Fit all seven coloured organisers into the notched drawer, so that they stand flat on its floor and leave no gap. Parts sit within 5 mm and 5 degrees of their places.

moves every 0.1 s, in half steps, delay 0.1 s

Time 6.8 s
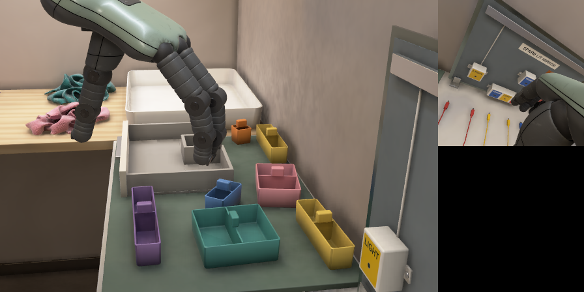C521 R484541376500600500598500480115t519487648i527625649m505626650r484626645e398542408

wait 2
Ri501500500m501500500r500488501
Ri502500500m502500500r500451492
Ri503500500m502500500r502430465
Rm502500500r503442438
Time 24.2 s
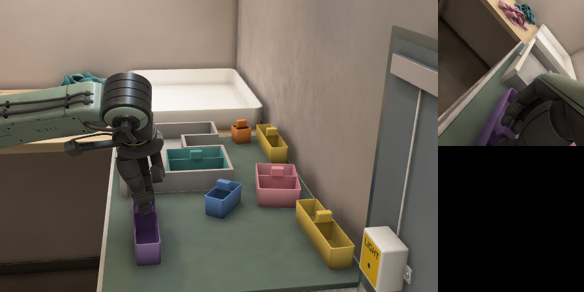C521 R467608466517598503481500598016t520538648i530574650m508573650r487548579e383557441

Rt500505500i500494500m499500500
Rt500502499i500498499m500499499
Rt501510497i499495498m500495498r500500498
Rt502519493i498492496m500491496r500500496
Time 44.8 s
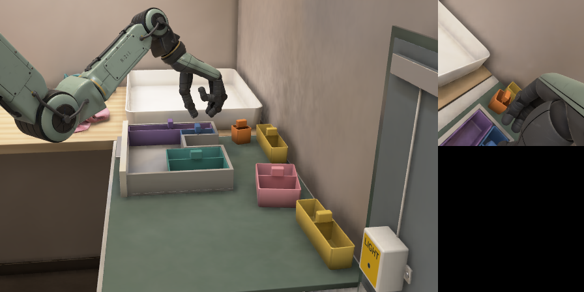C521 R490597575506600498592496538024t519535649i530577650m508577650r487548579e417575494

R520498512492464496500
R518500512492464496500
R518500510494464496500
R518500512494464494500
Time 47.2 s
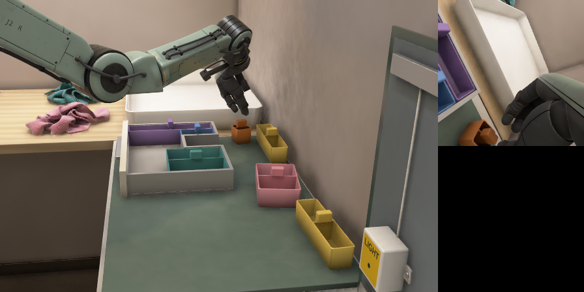C521 R515599588539591516461500592024t519535649i530577650m508577650r487548580e444554496

R500508500
R498500500500500500500
hold
hold
R500506500
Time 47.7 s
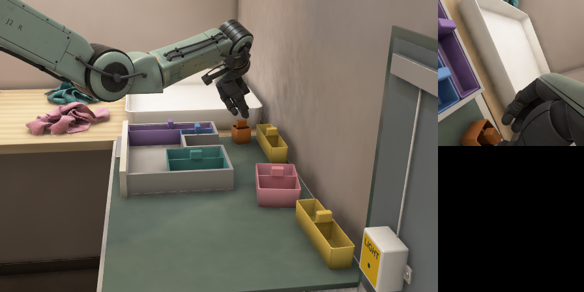C521 R515601588539590517460500592024t519535649i530577650m508577650r487548580e445554496

R500512500t500502500i500498500m500499500
R500524500500498502500
R500532500t500503500m500498500
R500528500t500505500i500496500m500495500
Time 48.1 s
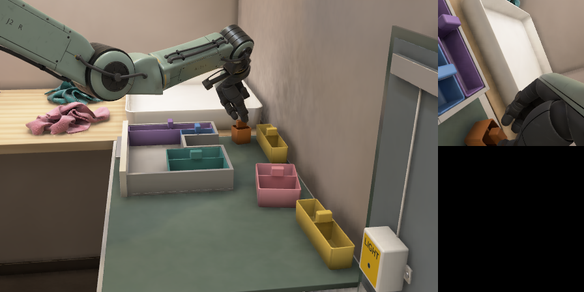C521 R515605588538591517459500591021t520536649i530576650m508576650r487548580e445554496

R500516500t500506500i500495500m500495500
R500510498t500501500i500495500m500494500
Ri501495500m500494500
Rt500506498i501500500m500498499
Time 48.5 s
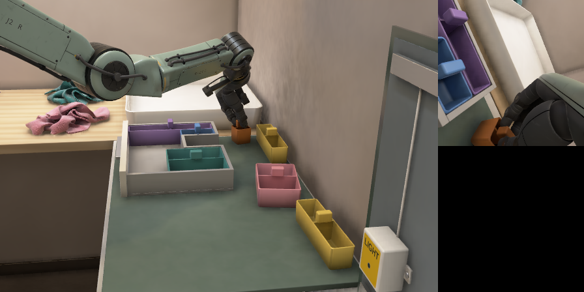C521 R515608588538591518459500591012t519539649i530570650m508571650r487548580e445553496

Rt501516495i499497498m500496497r500500497
Rt502524492i498494497m500493495r500500496
Rt503524491i498491496m499490495
R500500500t503522492r500500496
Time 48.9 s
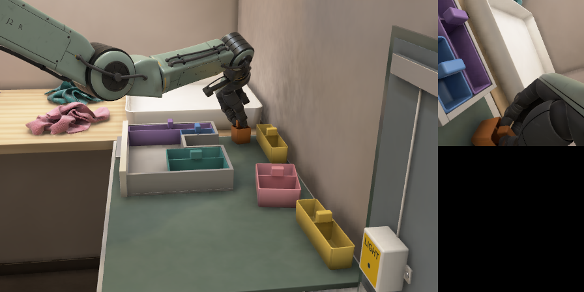C521 R515608588538591517459500591009t519543648i530570649m508570649r487548576e445553496

R500490500i499490497
R498474500t502519494i499491497m500491496r500500497
R494442494500502500500t502515495i499493498m500493497r500501497
R486418486r500501497
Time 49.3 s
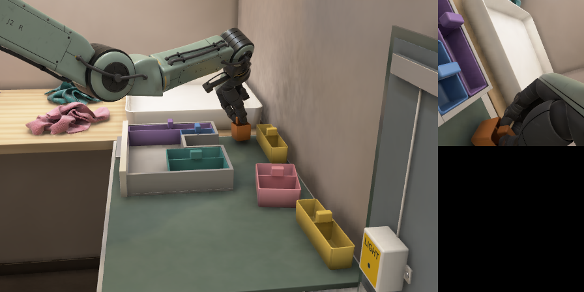C521 R515604588538591517459500591009t519543648i531571649m508570649r487548573e445554495

R471424477500504500500t502516495i499492498r500501497
R461444467500508500500t502519494i499491497m499491496r500501497
R455460459500508502500t502521493i498490497m499490496
R447474453500508502500t502522492i498489496r500502498
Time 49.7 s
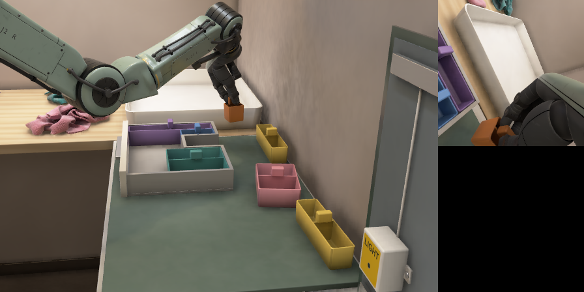C521 R508589582539591516463499593009t520543648i531571650m508570650r487550569e441560492

R439490445500510500500m500490495
R431498440500512500500
R424500434498512502500
R420502430498512502500
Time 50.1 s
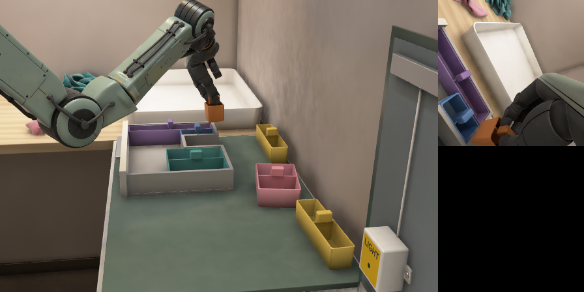C521 R494587570540590514470498595008t519543648i531570650m508570650r487552567e431573485

R420502428500514502500
R422508430500514502500
R428520438498512502500
R445530453498508500500
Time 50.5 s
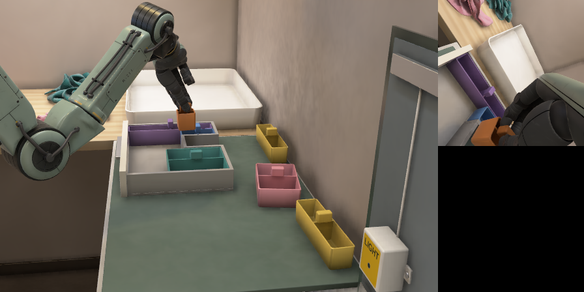C521 R477588554541590511480498598008t519543648i531570650m508571649r487552567e417585473

R469530473498504500500
R488522486
R496510496500502502500t503519493i498490496m499491496
Rt502515495i499492497m499493497
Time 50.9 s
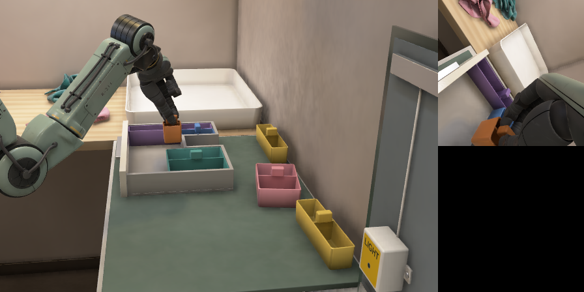C521 R471593549542591509483498599008t519543648i531570650m508571649r487552567e408590466

hold
hold
R500510498498498504500
R502520496498496506500
